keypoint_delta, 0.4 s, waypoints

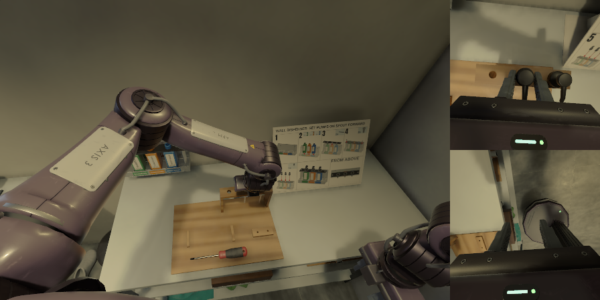R 340 579 103, 4 100 1, 11 0 -99, 50. L 79 636 415, -5 88 47, 99 0 12, 31. Base. Head 16 47. Camera 809, 0 73 68, 100 0 0

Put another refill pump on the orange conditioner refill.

R500500499500499501500499501 L491399503495499499505499501
